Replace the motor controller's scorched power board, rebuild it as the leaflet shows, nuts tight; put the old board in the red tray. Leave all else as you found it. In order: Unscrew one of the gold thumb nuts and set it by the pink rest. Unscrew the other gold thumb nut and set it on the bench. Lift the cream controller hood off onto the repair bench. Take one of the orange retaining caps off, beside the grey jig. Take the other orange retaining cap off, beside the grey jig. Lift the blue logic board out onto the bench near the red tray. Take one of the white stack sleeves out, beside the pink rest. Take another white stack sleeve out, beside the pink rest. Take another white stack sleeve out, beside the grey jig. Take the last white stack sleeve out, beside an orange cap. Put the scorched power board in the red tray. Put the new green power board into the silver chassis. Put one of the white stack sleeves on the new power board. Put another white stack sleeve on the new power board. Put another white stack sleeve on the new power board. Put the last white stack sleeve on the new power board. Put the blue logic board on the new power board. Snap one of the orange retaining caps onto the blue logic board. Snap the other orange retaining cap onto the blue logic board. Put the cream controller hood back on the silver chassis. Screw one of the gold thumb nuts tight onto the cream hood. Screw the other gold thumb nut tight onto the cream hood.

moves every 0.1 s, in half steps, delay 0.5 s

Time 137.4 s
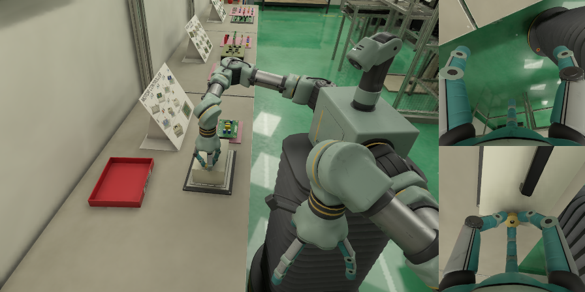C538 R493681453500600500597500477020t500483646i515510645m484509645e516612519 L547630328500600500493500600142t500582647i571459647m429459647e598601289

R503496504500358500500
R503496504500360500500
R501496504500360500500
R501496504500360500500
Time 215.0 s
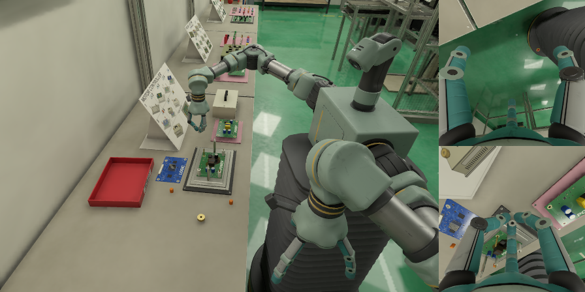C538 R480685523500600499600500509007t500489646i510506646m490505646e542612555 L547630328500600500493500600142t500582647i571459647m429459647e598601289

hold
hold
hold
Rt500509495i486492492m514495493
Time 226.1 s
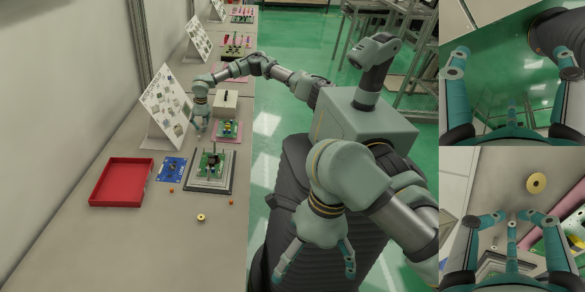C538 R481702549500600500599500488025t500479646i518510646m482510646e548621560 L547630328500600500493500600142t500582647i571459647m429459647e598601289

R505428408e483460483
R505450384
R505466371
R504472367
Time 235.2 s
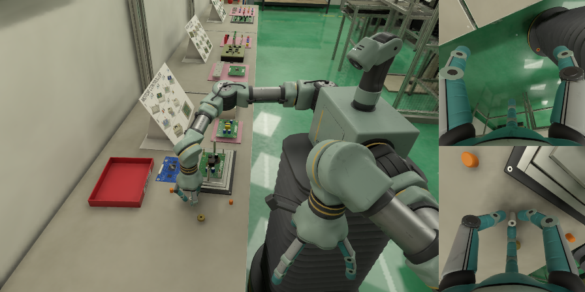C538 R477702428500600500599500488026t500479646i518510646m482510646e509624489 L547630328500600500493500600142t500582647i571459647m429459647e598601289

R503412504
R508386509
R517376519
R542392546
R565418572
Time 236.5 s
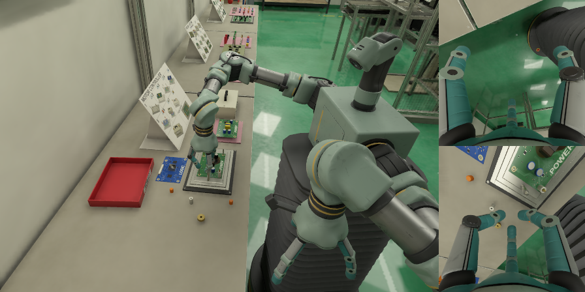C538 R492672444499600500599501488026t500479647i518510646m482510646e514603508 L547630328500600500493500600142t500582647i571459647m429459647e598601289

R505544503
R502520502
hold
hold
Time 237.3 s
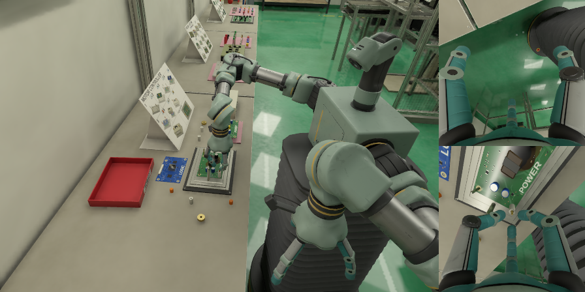C538 R504684458500600500599500488026t500479647i518510646m482510646e519611525 L547631328500600500493500600142t500582647i571459647m429459647e598601289

hold
R502510502
R502524502
R502538502
R500544502
R500540502
R502532502
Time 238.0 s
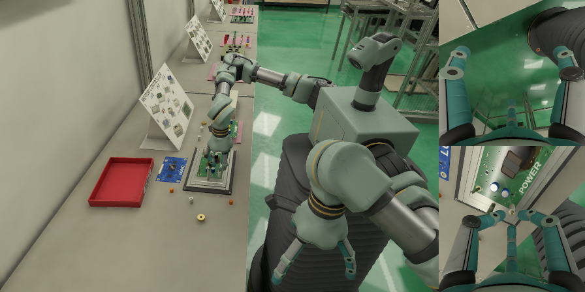C538 R504684458500600500599500488026t500479647i518510646m482510646e519611525 L547630328500600500493500600142t500582647i571459647m429459647e598601289

R502520502
hold
hold
hold
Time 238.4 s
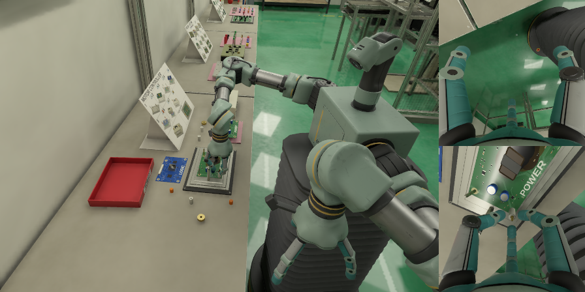C538 R504691457500600500599500488026t500479647i518510646m482510646e518614525 L547630328500600500493500600142t500582647i571459647m429459647e598601289

hold
Rt500505500i496498500m504498500
hold
Rt500506500m504498500
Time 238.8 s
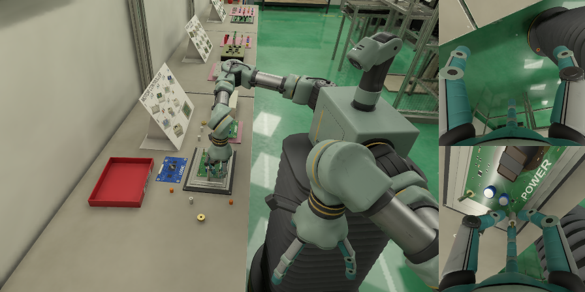C538 R504694457500600500599500488026t500479647i518510646m482510646e518617524 L547630328500600500493500600142t500582647i571459647m429459647e598601289

Rt500505500i496498500m504498500
Rt500505500i496498500m504498500
Rt500505500i496498500m504498500
Ri496498500m504498500
Rt500503498i497498498m503498498
Rt500508495i490494494m510494494
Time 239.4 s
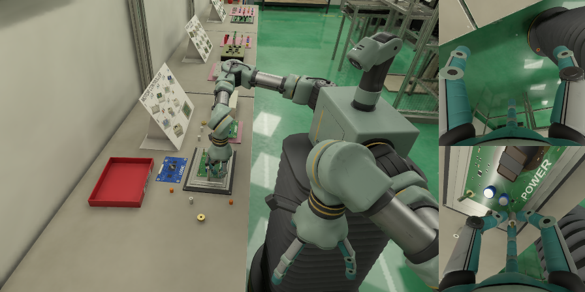C538 R504694457500600500599500488017t500484647i515508646m485508646e518617524 L547630328500600500493500600142t500582647i571459647m429459647e598601289

Rt500513492i484491489m516491489
R503492504t500514492i483490489m517490489
R503480504m516491490
R502464502t500513493
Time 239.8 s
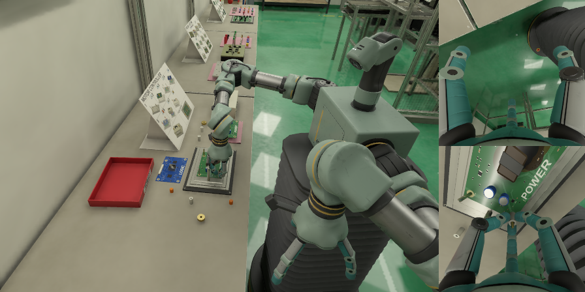C538 R504694457500600500599500488010t500488648i512507647m488507647e518617524 L547630328500600500493500600142t500582647i571459647m429459647e598601289

R502454502t500509496i489493494m511495494
R502434502
R502410502
R502398486i488493493e506432489
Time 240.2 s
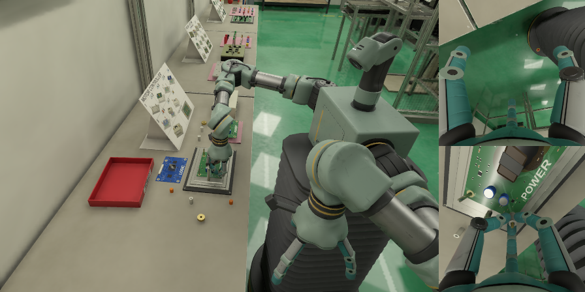C538 R504694458500600500599500488007t500489646i511506646m489505646e518617524 L547630328500600500493500600142t500582647i571459647m429459647e598601289

R497410456
R491446420
R486488391
R485526377
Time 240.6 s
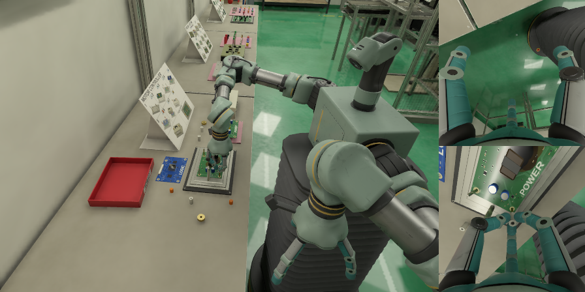C538 R504686458500600500599500488008t500489646i511506646m489506646e518613525 L547630328500600500493500600142t500582647i571459647m429459647e598601289

R485546373
R488568392t500510495i487493492m512494493
R493594424t500511494i485492491m514493492
R497610460t500513493i484491490m515492491
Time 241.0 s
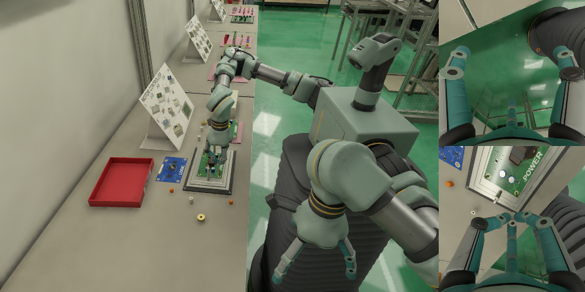C538 R503673449500600500599500488008t500489646i511506646m490506646e518603520 L548630328500600500493500600142t500582647i571459647m429459647e598601289

R500610486i483490489m516492490
R502590498
R502562502t500511494i485491491m514493492
R502534502t500509496i488493493m511495494
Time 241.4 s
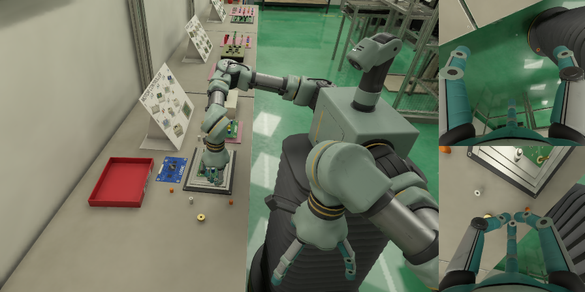C538 R500681429500600501599500488008t500489646i511506646m490506646e511608499 L547631328500600500493500600142t500582647i571459647m429459647e598601289

R502514502
hold
hold
hold
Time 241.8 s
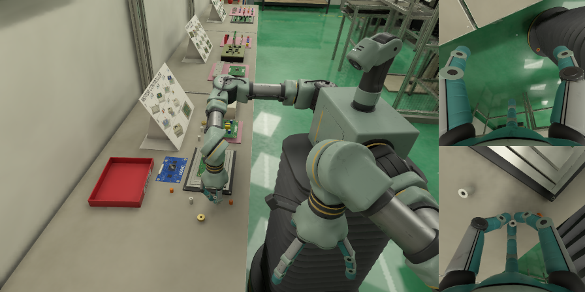C538 R500699425500600500599500488007t500489646i511506646m490506646e509620493 L547630328500600500493500600142t500582647i571459647m429459647e598601289

Rt500507497i491495495m509496496
Rt500502499i497498499m503499499
Rt500499500i501500500m499500500
Rt500498500i502501500m498501500
Rt500497500i503501500m497501500
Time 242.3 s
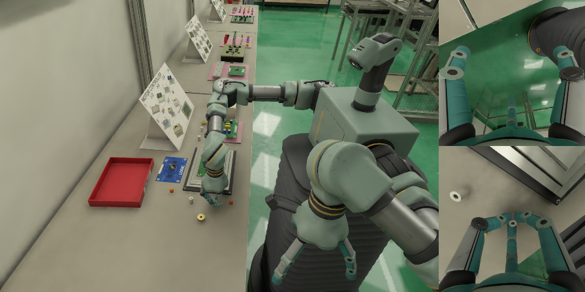C538 R500702425500600500599500488008t500489646i511506646m489506646e509623492 L547630328500600500493500600142t500582647i571459647m429459647e598601289

Rt500496500i503502500m497502500
Rt500487500i510506500m490506500
Rt500487500
Rm492505500
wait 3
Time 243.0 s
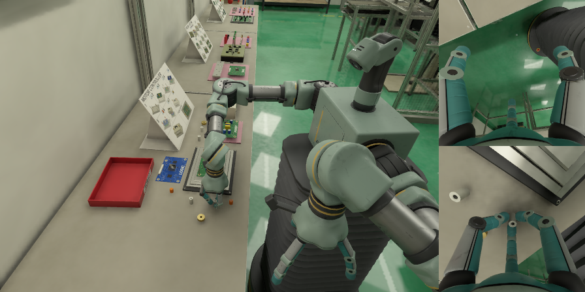C538 R500702425500600500599500488015t500485647i514508646m486508646e509624492 L547630328500600500493500600142t500582647i571459647m429459647e598601289

hold
hold
R502494502
R502486502
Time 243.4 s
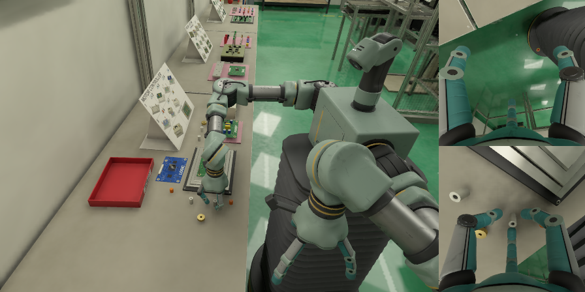C538 R500702425500600500599500488038t500473647i523513646m477513646e509624492 L547630328500600500493500600142t500582647i571459647m429459647e598601289

R502472502
R500448502498504500500
R500422502498508500500
R503396504500516500500
R502382512500520500500
R501394540500524500500
R496418574500526498500
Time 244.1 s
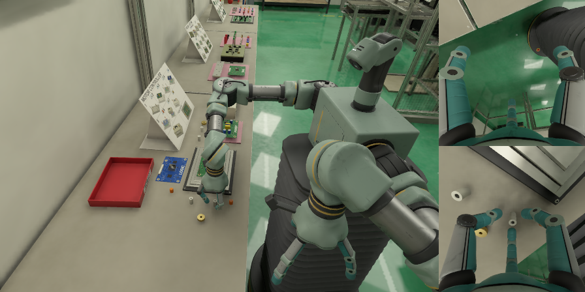C538 R500701425500600500599500488039t500472647i523513646m476514646e509622493 L547630328500600500493500600142t500582647i571459647m429459647e598601289

R494452609500526498500
R493476625500528498500
R492492633500526500500
R492498635502526500500
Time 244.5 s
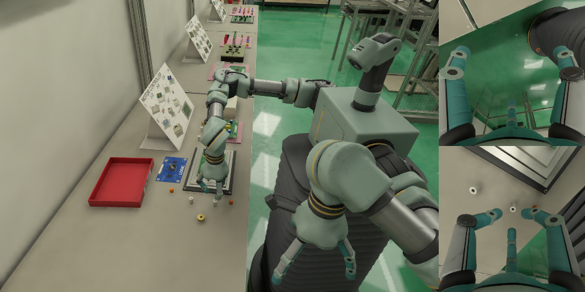C538 R500686426499600500598501481039t500472647i523513646m476514646e510613494 L547630328500600500493500600142t500582647i571459647m429459647e598601289

R492498635502526500500
R494502631502526500500
R494520619500526500500
R495540602500524500500
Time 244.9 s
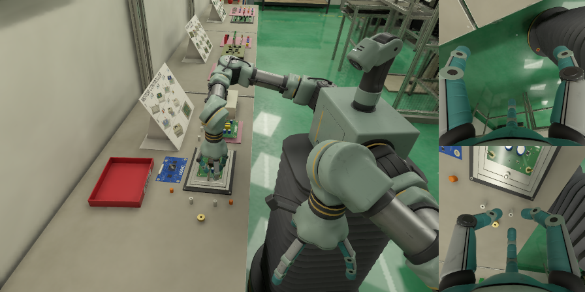C538 R499675440500600499594500466039t500472647i523513646m476514646e514607509 L547630328500600500493500600142t500582647i571459647m429459647e598601289

R497554567500520500500
R500552535500516500500
R502536510
hold
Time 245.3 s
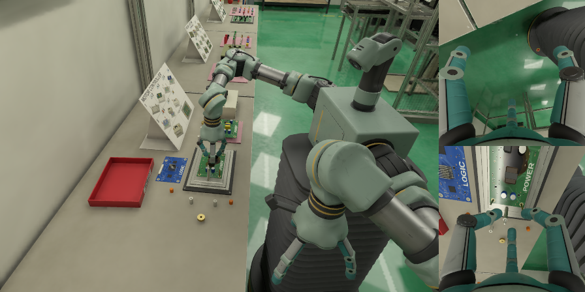C538 R497675463500600500588500452039t500472647i523513646m476514646e521607529 L547630328500600500493500600142t500582647i571459647m429459647e598601289

hold
R502498502
hold
hold
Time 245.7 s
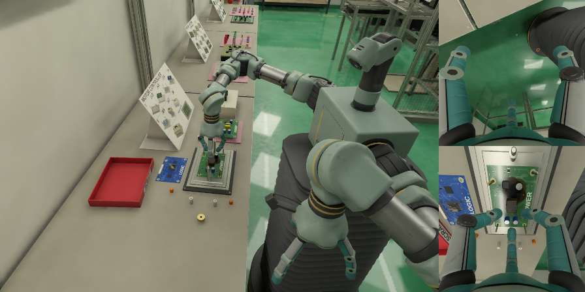C538 R496683476500600499581500442039t500472647i523513646m476514646e527612539 L547630328500600500493500600142t500582647i571459647m429459647e598601289

hold
hold
R502510502
R503524504
R503538504
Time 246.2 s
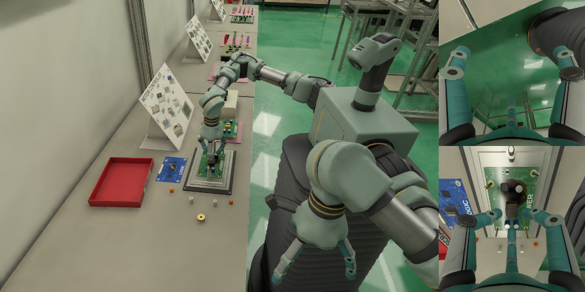C538 R496685476500600500580500440039t500472647i523513646m476514646e527614539 L547630328500600500493500600142t500582647i571459647m429459647e598601289

R501542504e495520497
R502540502
R502532502
R502520502
hold
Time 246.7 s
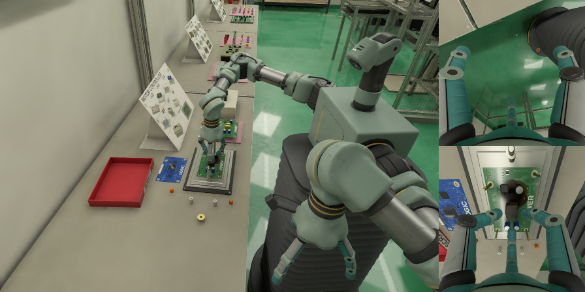C538 R496688476500600500580500440039t500472647i523513646m476514646e527615539 L547630328500600500493500600142t500582647i571459647m429459647e598601289

hold
hold
Rt500505500i497498500m503498500
Ri496498500m504498500
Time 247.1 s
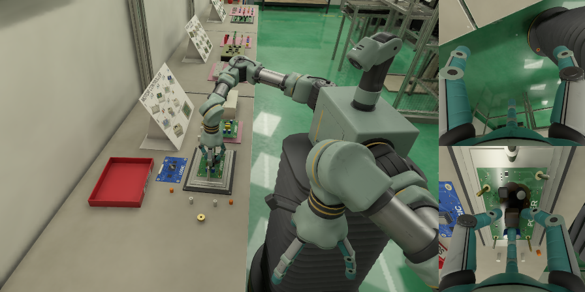C538 R496694477500600500580500440039t500472647i523513646m476514646e526618538 L547630328500600500493500600142t500582647i571459647m429459647e598601289

Rt500505500i496498500
Rt500505500i496498500m504498500
Rt500501500i499499500m499500500
Rt500505497i494496497m506496497
Rt500510495i487492494m513492494
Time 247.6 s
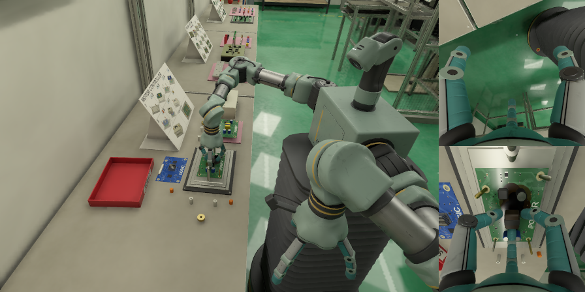C538 R496695477500600500580500440035t500475647i522513646m477513646e526619538 L547630328500600500493500600142t500582647i571459647m429459647e598601289

Rt500515493i482490490m518490491
R502496502i483490491
R502486502
R502474502m517490491
R502464502t500514494i483489491
R502456502i483489490
R502438502i482489490m518490491
R500416502t500515493m518489490
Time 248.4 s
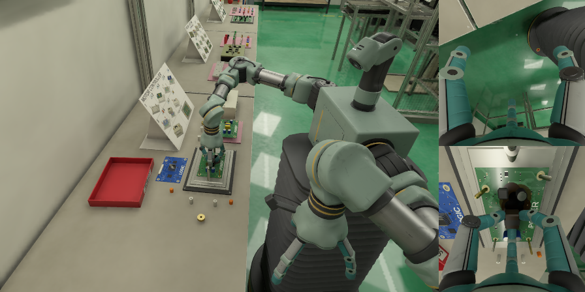C538 R496695477500600500580500440027t500479646i518511646m481511646e526619538 L547630328500600500493500600142t500582647i571459647m429459647e598601289

R499394508500504500500
R495388519500510500500
R484412551500514500500
R471446582500516500500
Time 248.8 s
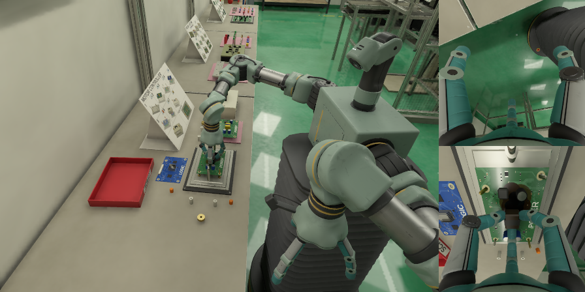C538 R496691477500600500580500440027t500479646i518511646m481511646e526616539 L547630328500600500493500600142t500582647i571459647m429459647e598601289

R461480608500518500500
R457496619500518500500
R455504621502518500500
R455504621502518500500
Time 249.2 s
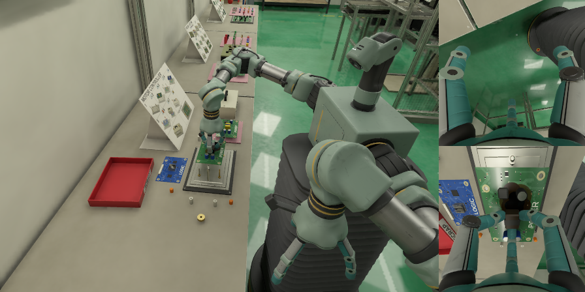C538 R495676478500600500579500438026t500479646i518511646m481511646e528608540 L547630328500600500493500600142t500582647i571459647m429459647e598601289

R457506617502516500500
R462504610500516500500
R468504588500512502500
R479502566500508502500i482488489m518490490
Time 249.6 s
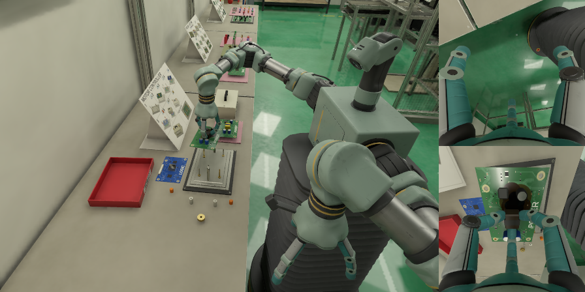C538 R490669493500600499572500431026t500479646i518511646m481511646e535606547 L547630328500600500493500600142t500582647i571459647m429459647e598601289

R488500537
hold
hold
R502496500
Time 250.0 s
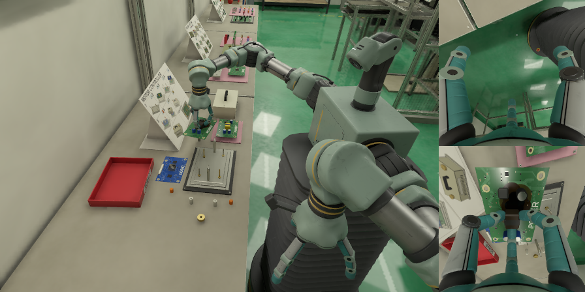C538 R482671513500600500565499424026t500479646i518511646m481511646e540607553 L547630328500600500493500600142t500582647i571459647m429459647e598601289

hold
hold
B500500503
B502501513
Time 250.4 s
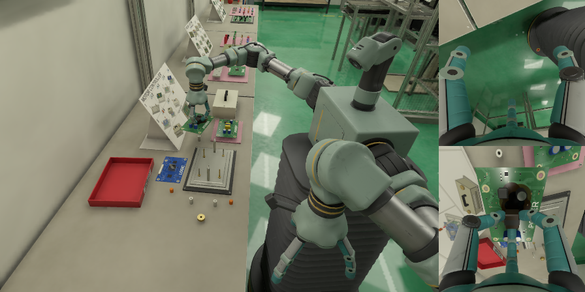C538 R479671521500600499562500422026t500479646i518511646m481511645e542608554 L547630328500600500493500600142t500582647i571459647m429459647e598601289

B504503528
B507504543
B508505555
B510506565
B511507573
